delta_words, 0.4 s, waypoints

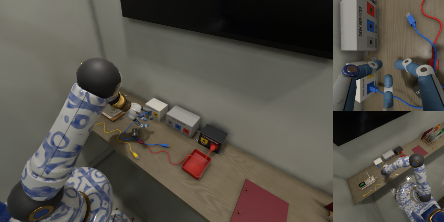R -89 598 613, 59 78 20, -75 62 -24, 28, tips 0 -22 147, 19 11 146, -19 11 147. Base. Camera 705, 2 65 76, 100 -2 0

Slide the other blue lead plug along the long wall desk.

R right 53 down 32 near 81 cw 29 open 1t500501500i500500501m500500500 B500500500
